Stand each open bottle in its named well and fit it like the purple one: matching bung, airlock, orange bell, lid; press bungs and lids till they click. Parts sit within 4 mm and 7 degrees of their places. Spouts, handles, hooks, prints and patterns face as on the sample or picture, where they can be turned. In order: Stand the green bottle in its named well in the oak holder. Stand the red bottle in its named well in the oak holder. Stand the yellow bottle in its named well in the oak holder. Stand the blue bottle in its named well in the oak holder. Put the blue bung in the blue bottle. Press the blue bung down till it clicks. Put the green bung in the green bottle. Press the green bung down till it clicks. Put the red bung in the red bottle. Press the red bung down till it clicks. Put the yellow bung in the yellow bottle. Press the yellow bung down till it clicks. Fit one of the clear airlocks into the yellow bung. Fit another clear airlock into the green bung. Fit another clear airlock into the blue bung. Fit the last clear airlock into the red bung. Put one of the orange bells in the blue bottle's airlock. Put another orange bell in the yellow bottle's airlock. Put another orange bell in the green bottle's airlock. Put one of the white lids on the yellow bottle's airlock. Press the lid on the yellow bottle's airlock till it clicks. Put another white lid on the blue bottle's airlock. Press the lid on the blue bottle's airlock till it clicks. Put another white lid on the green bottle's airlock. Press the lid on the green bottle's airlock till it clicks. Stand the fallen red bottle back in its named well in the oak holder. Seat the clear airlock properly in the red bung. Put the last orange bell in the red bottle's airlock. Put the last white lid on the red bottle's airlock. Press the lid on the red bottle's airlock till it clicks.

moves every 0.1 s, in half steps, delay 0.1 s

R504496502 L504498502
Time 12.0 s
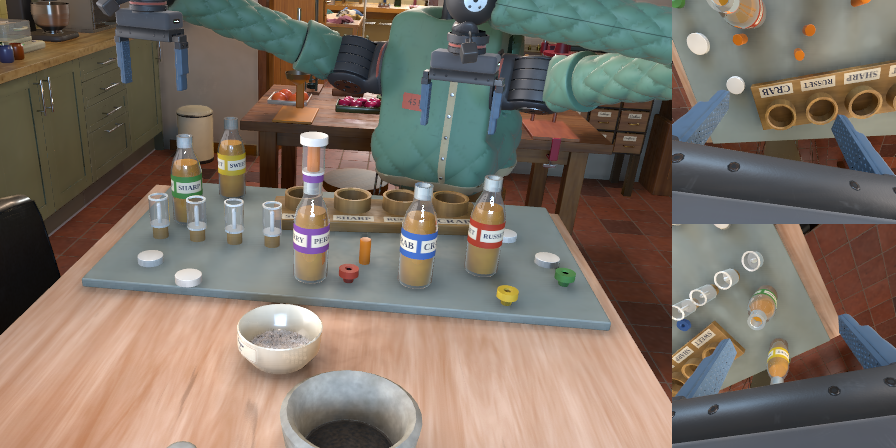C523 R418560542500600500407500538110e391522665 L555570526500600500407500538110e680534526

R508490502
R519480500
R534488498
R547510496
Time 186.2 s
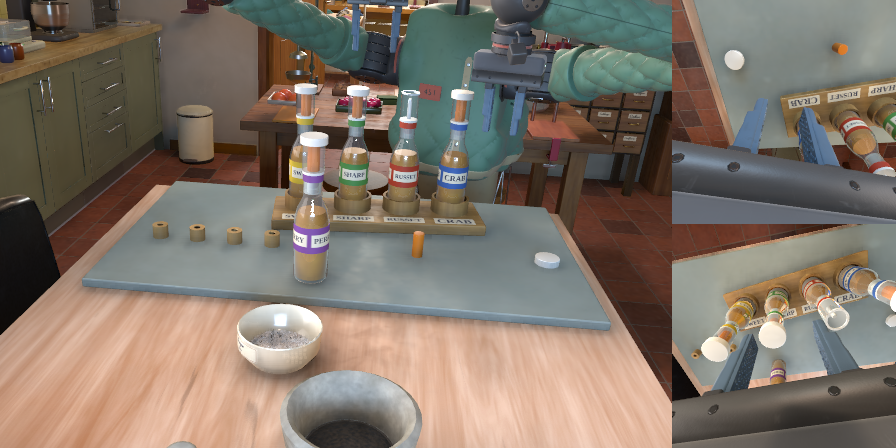C523 R516542562500600500600500496060e431517648 L569570514500600500407500538035e688536557

R398472544e456484577 L418586490
R399478546e454504571 L423586494
R399490546e453526560 L428588493498498501500
R401500542e455534556 L432592493
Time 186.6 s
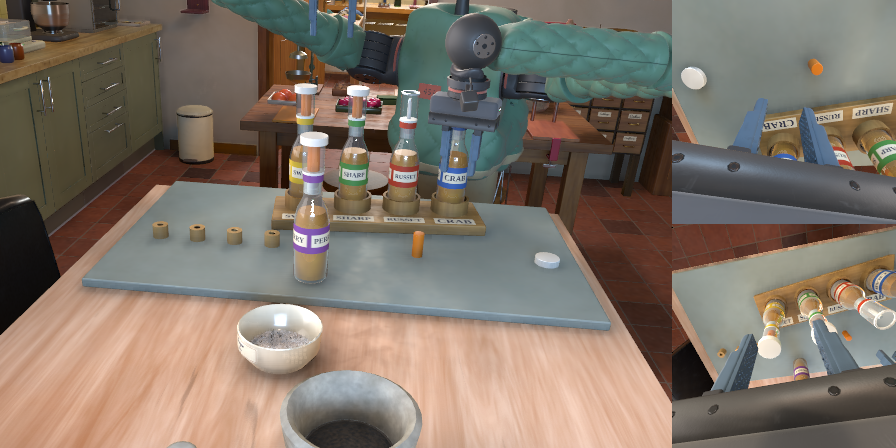C523 R495537570500600500600500496060e421514664 L553588511500600501407500538035e674541551

R418512535e462534545 L444582493498500501500
R435520528e470532535 L457574496
R461524520 L477556498
R480522513 L493538500
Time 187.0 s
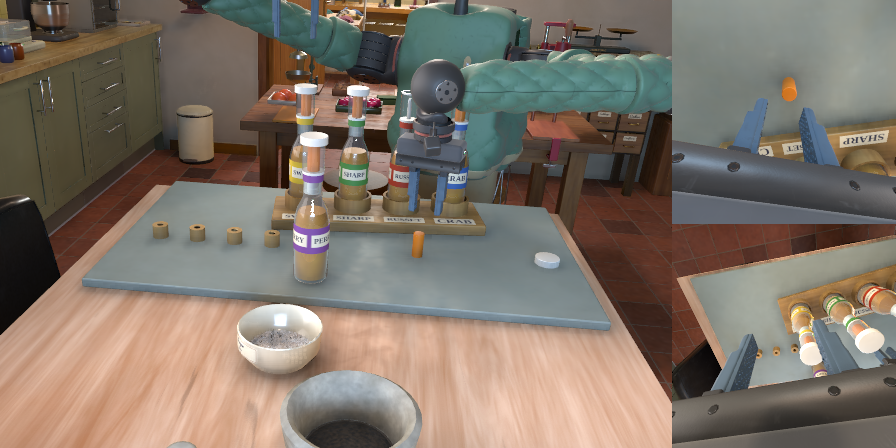C523 R479541576500600500600500496060e413520677 L541605510500600500407500538035e664548548

R494512506 L500520500
hold
hold
hold
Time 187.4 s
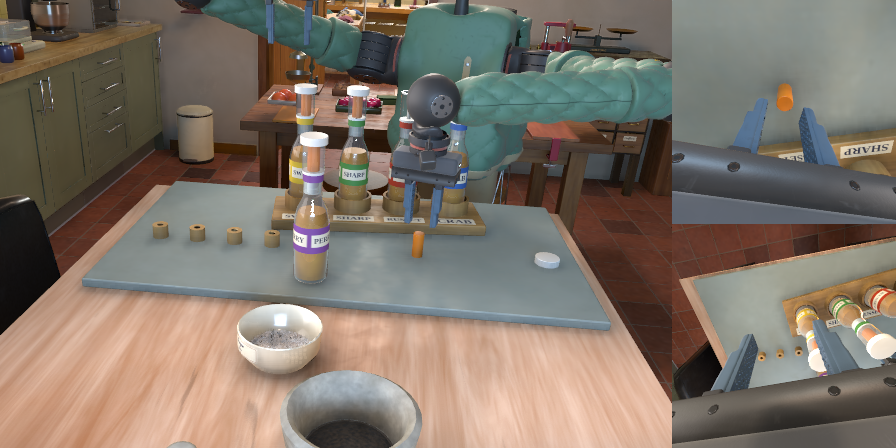C523 R477543577500600500600500496060e411522680 L541609509500600500407500538035e662551547

hold
hold
R507498500
hold
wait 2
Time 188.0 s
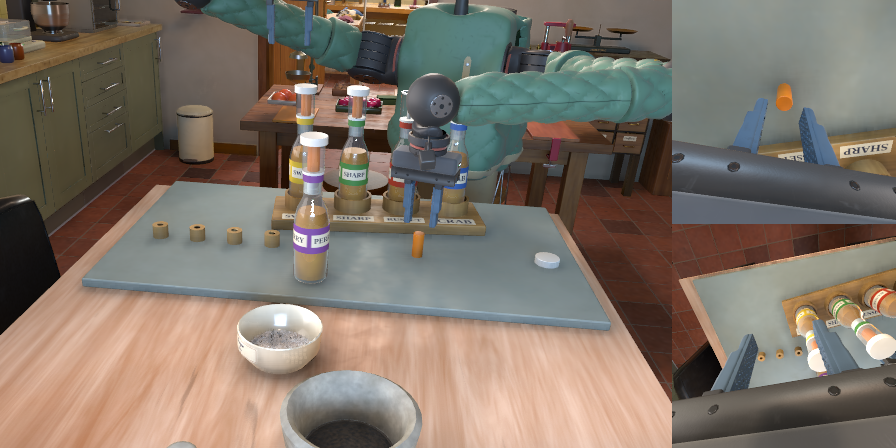C523 R477543577500600500600500496060e411522679 L541609509500600500407500538035e662551547

L504506502
L502516503
L502524503
L503522501
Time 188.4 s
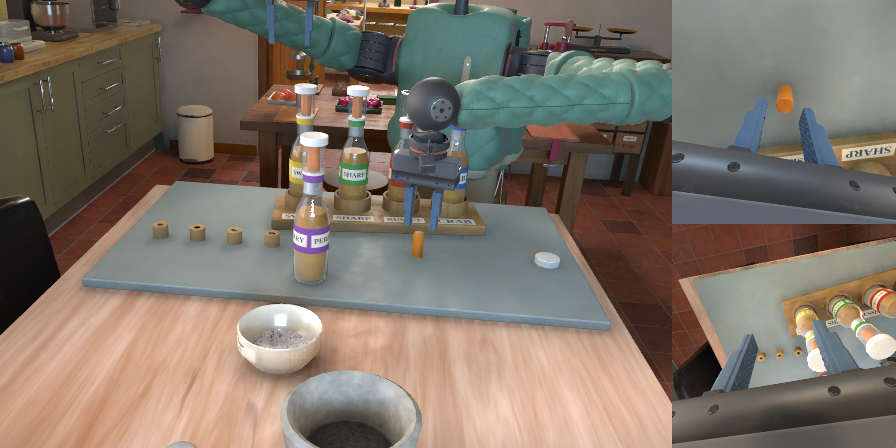C523 R477543577500600500600500496060e411522679 L541611510500600500407500538035e662552547

L503518501
L503510501
hold
hold
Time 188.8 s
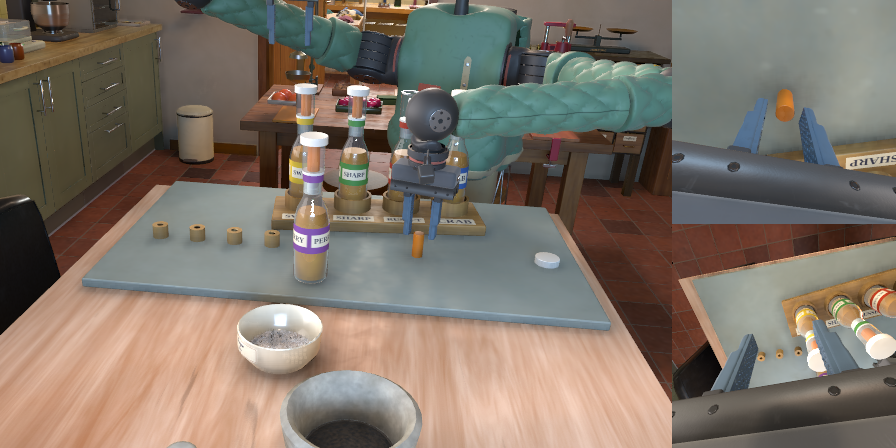C523 R477544577500600500600500496060e411522679 L541615509500600500407500538035e662554546

L501498502500500500479
hold
hold
hold
L504492502
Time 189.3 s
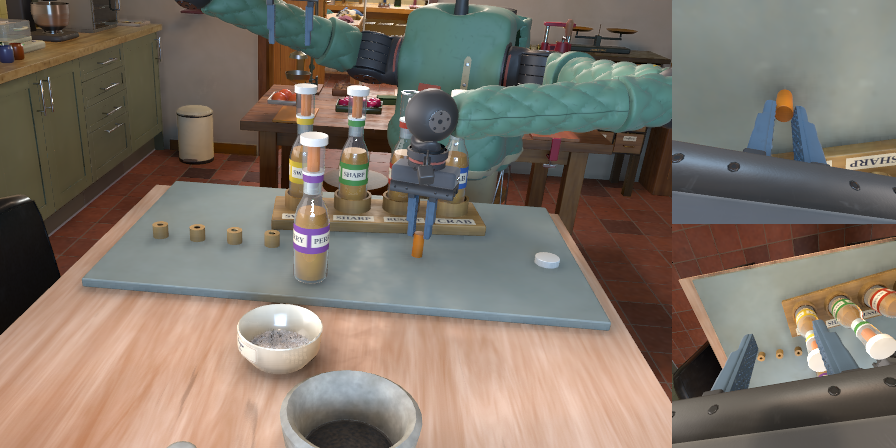C523 R477543577500600500600500496060e411522679 L541615509500600500407500538019e662554546

L502466503
L501434506
L500406514
L501392525e487454506
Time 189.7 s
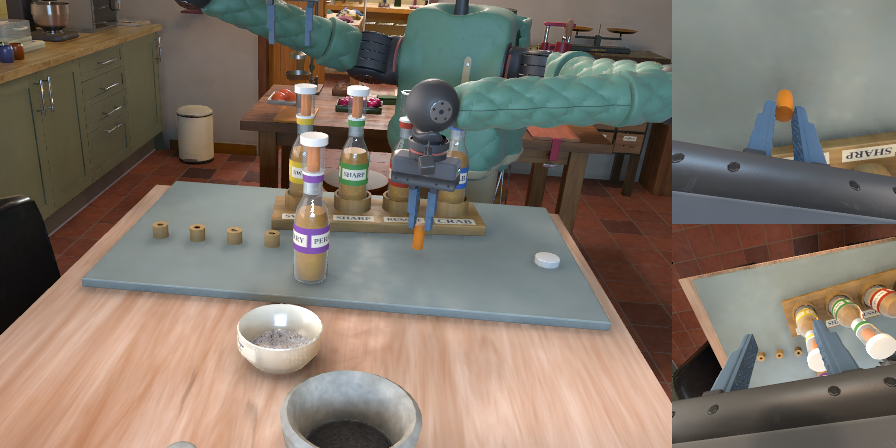C523 R477544577500600500600500496060e411522679 L541609510500600500407500538019e662551547

L499384533
L499384540
L498386546
L498388550
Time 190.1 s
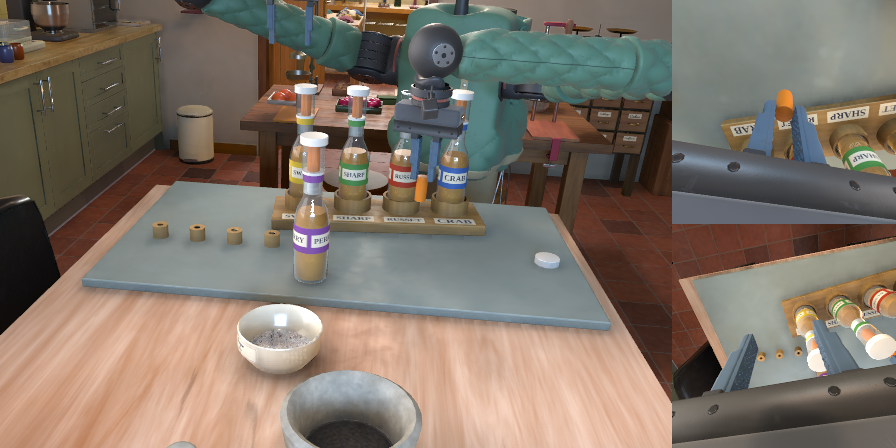C523 R477543577500600500600500496060e411522679 L540587516500600500407500538019e663541549

L497394556e483452511
L497394560
L497394568
L497400570
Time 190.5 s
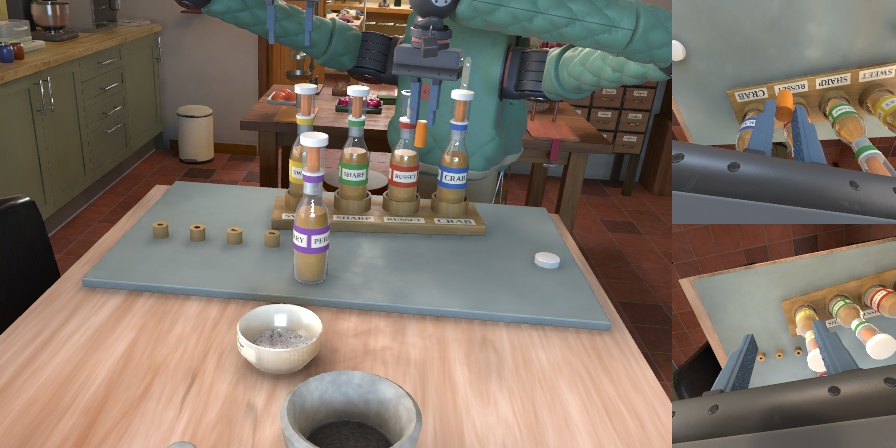C523 R477544577500600500600500496060e411522679 L539565526500600500407500538019e662530552

L497410575e481458512
L496420578e482458513
L496440580
L497470570
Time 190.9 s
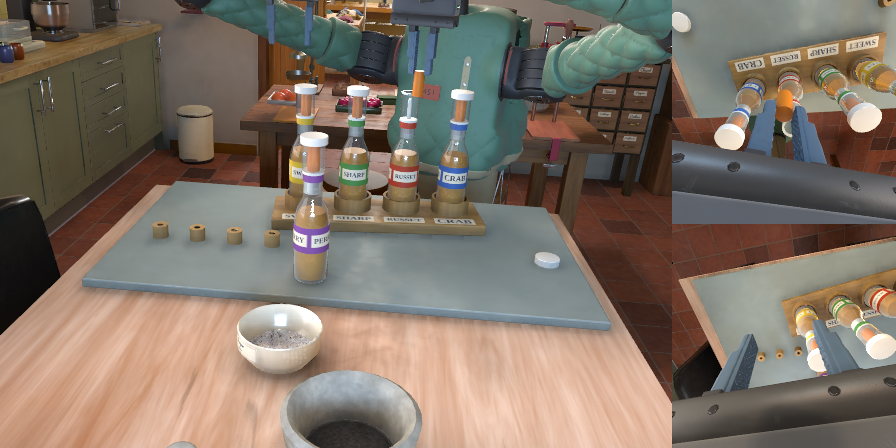C523 R477543577500600500600500496060e411522679 L538547541500600499407500538019e661519555

L499498552
L501516532
L502516515
hold
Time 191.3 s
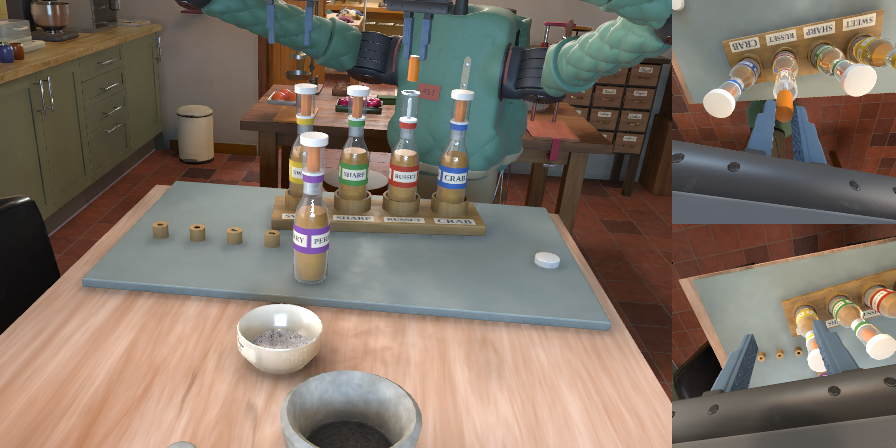C523 R477543577500600500600500496060e411522679 L537545552500600500407500538019e660518556

hold
hold
hold
L503512501
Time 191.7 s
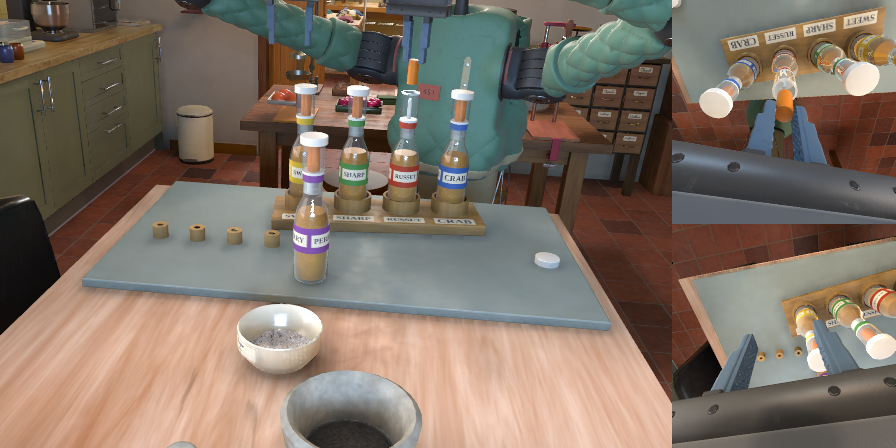C523 R477544577500600500600500496060e411522679 L537546553500600500407500538019e660518556

L503526501
L504534500
L504530500e497518492
L503530501
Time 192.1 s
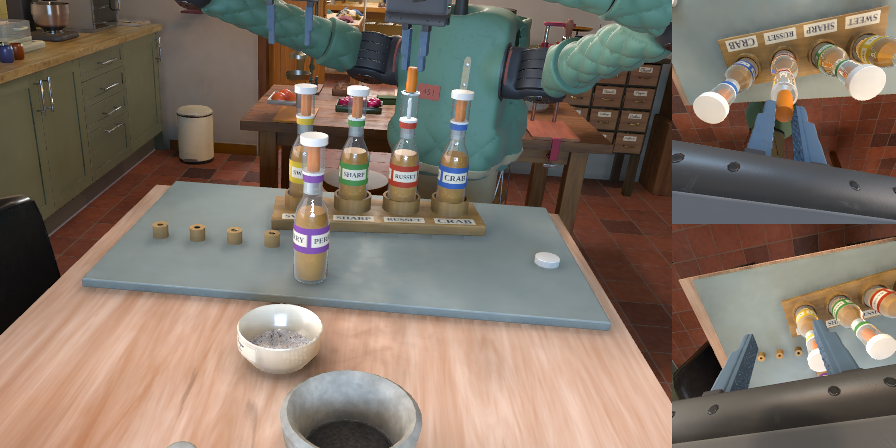C523 R477544577500600500600500496060e411522679 L537551553500600500407500538019e661520555

L502528503
L502526503
L504522502
L504516500
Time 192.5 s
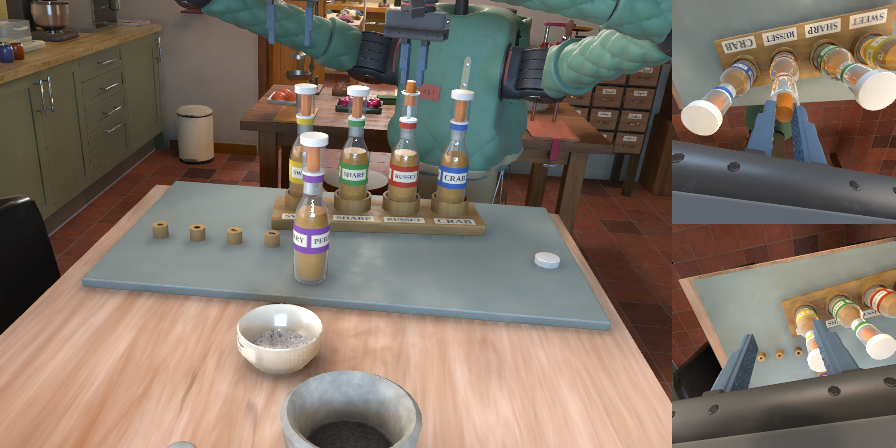C523 R477543577500600500600500496060e411522679 L537557553500600500407500538019e661523554

L504508500500500500513
hold
hold
L502496503
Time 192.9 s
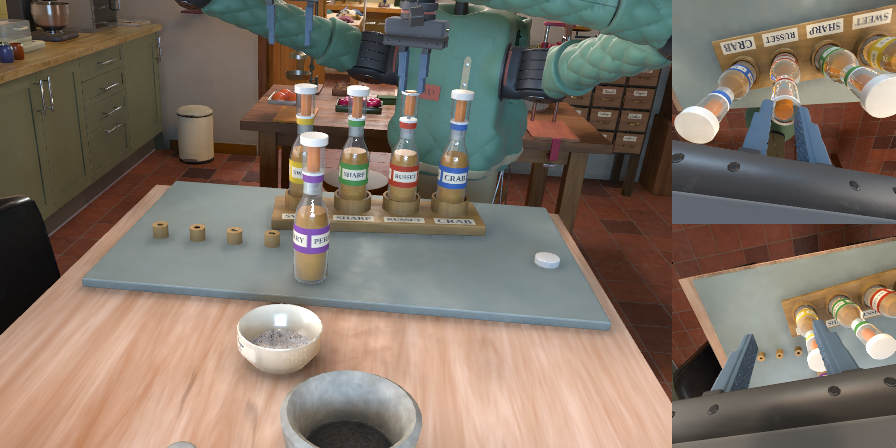C523 R477544577500600500600500496060e411522679 L537560552500600500407500538032e662524554

L504494502
L510478496
L521462489
L541462475e525496506
